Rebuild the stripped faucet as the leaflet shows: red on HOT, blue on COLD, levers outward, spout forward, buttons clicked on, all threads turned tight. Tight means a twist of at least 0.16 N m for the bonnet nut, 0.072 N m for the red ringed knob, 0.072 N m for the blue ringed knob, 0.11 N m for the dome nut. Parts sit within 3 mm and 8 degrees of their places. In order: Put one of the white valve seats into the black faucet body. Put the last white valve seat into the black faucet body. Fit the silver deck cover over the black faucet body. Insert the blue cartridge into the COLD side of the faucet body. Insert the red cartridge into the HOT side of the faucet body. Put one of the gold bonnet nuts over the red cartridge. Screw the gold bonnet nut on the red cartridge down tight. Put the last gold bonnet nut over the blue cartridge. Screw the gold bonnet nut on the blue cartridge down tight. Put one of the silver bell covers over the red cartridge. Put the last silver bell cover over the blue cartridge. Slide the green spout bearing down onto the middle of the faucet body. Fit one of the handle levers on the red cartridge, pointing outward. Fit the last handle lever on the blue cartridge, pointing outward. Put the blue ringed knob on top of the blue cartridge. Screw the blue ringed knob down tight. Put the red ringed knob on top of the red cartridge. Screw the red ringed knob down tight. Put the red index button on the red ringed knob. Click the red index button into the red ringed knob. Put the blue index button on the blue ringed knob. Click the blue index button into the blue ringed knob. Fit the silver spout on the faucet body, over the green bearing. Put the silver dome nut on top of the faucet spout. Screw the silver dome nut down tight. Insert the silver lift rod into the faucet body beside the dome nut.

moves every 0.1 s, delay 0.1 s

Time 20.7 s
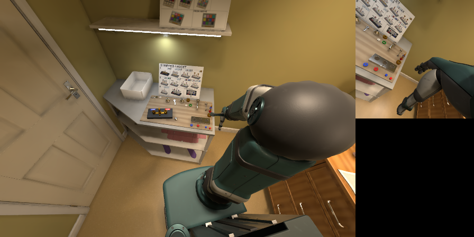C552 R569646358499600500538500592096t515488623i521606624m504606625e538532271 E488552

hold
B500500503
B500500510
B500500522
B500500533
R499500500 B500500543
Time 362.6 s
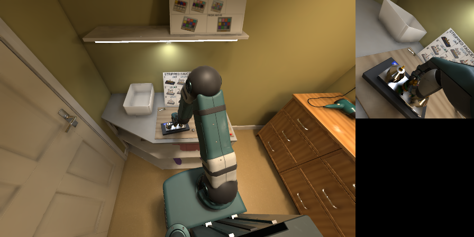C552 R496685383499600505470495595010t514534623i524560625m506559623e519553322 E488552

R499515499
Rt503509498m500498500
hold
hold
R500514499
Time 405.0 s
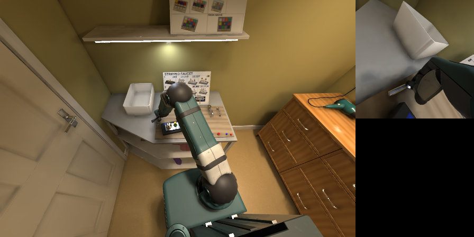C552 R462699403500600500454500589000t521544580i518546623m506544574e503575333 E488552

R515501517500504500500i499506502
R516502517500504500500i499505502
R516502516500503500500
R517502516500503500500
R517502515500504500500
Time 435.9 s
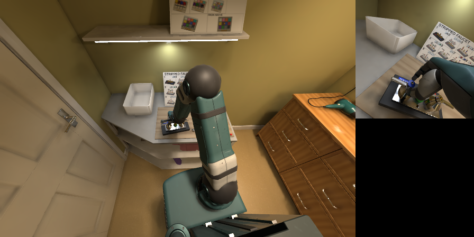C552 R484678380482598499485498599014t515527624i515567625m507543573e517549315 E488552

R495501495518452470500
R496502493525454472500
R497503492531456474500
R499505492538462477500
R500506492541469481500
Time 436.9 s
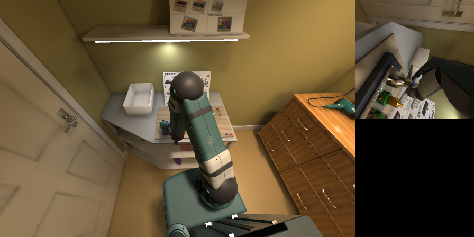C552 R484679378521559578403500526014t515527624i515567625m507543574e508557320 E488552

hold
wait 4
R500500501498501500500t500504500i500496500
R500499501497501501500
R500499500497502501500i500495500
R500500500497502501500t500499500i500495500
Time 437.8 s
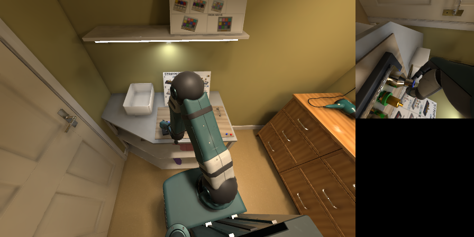C552 R484678379521561576404500527010t515529624i515564625m507543574e508556319 E488552

R500500501495503501500i500495500
R500499502490505503500t500504499i500496499
R501497504478515510500t501509498i502492497m500500497
R501496507467527516500t501513497i502488496
R501495507464535521500m500500497
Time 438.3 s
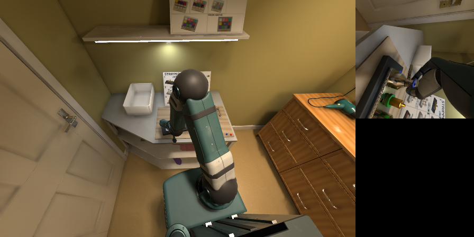C552 R484679379524575561407499537008t515530624i515561625m507544573e511552316 E488552

R502496507469541524500t501512497m500500497
R504498505476544526500i502488496m500500497
R505499504481545528500m500500497
R506500502487546531500m500500497
R507501501492546533500
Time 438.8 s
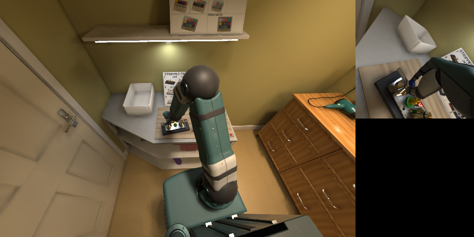C552 R484678380502600502457499590007t514531624i516561625m507544568e516549314 E488552

R507502499497543537500t503513496i501489496m500500497
R507503497502540540500
R506505496509535543500
R506506496513528543500t504513497m500501498
R504504497510516529500
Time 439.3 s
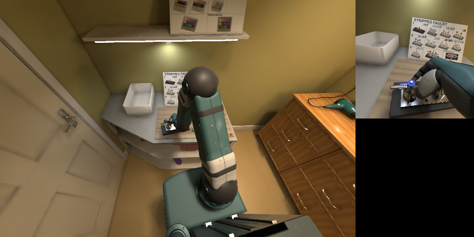C552 R485679380442579521532498595007t514530624i516560625m507544565e516554321 E488552

hold
hold
hold
hold
hold
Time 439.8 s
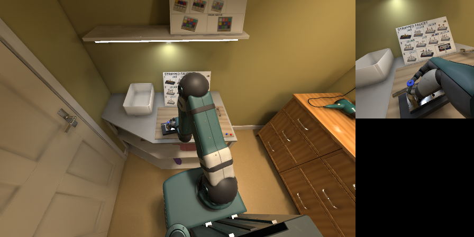C552 R486679379428560536545500589008t515530624i516560625m507545563e514562328 E488552

Rt501507498i501495498
Rt500499500i500499500
Rt500498500i500502500
Rt500496500i500504500
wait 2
Ri500502500m500499505
Rt500501500m500499506
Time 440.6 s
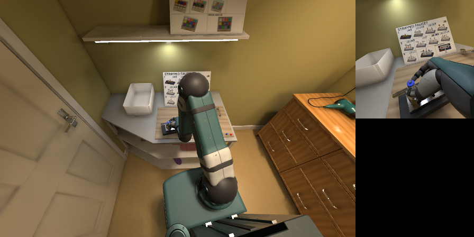C552 R486679379428560536545500589014t515526624i516565625m507545563e514562328 E488552

R498499501497495489500m499500506
R496496504490483470500i499501501m499500504
R495493505488472457500m499501503
R495493503491464455500m500500502
R494496502497458458500m500500502
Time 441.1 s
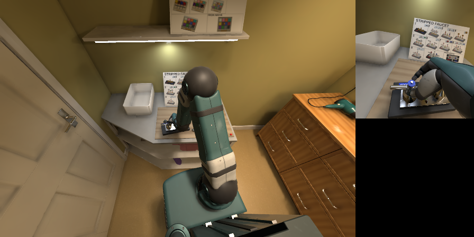C552 R485678380455589510517497599015t515526625i515567626m506544571e517553320 E488552

R493498501503454462500m500500502
R494499499509453465500m500500502
R494500496515452468500m500500502
R495501494521453471500
R496503493528455473500
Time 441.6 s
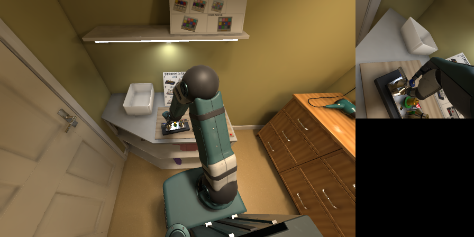C552 R484678380515598514437499577014t515527624i515567626m506544573e516549314 E488552

R499505492535459476500
R500506492542465478500
R500504493536476484500
R500502496519489492500
hold
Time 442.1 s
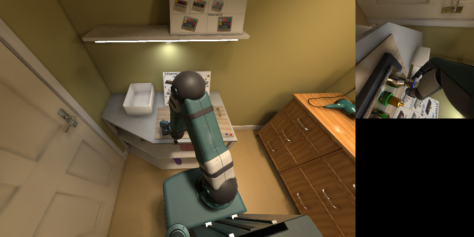C552 R484679378521561576404500527014t515527624i515567626m506544574e509556319 E488552

hold
R500500500499501500500t500505500i501493500
R500500500497501501500
R500499500497502501500t500505500i501493500
R500499501496502501500t500501500i500496499
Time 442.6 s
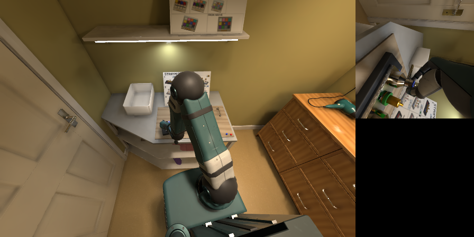C552 R484679378521562576404500527009t515530625i515563626m506544574e508556320 E488552

R500500501495502501500t501505498i501492497m500500499
R500499502491505503500t501511497i502487496m500500497
R501497504478515510500t501514496i502485495
R500496506466527517500m500500497
R501496507464536522500m500500497
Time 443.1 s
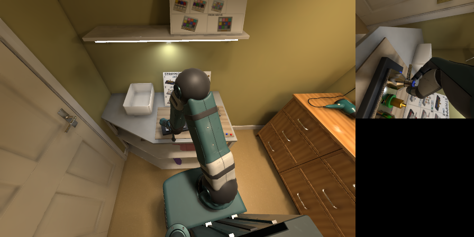C552 R484679379524580555409498542007t515531624i515561626m506544571e511552316 E488552

R503497507469540524500t502513496m500500497
R504498506475543526500m500500497
R505499504481545528500
R506500502487546531500i502487496m500500497
R507501500492546533500
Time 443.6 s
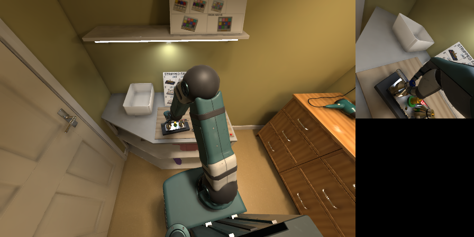C552 R484678380491600499473498596007t514531624i515561626m506544567e517549315 E488552

R507502498497543536500
R507504497502540540500t503513496m500500497
R506505496509535544500
R506506496514528543500
R504504497510516528500
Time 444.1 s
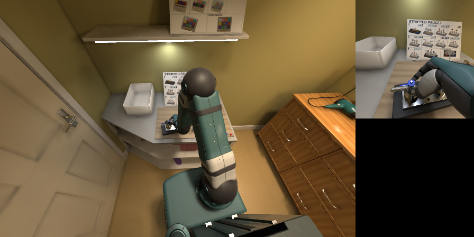C552 R485679380437573526537499593007t514531624i515561626m506544563e516554321 E488552

R502502498504506512500
hold
R500500500501500500500
hold
hold
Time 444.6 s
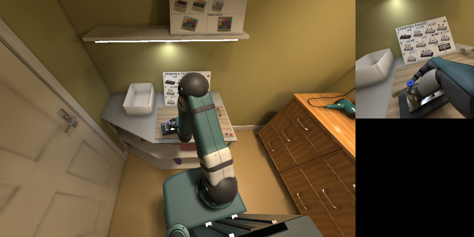C552 R486679379428559536545500589007t515531624i515560626m507544563e514562328 E488552

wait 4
Rt501507498i501493498
Rt500501500i500499500
Rt500498500i500502500
Rt500496500i499504500
Rt500496500i499504500
Ri500503500
Rt501500500i500503500m500501504
Rt500501500m500499504
Rt500501500m500499508
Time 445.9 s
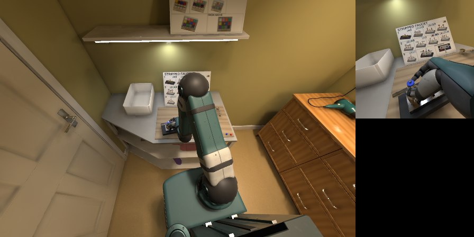C552 R486679379428559536545500589015t515526624i515567626m506544565e514563329 E488552

hold
R497498501496494489500m500501504
R495496504489483470500m500500502
R495494505488472457500m500500502
R495494503491463455500m500500502
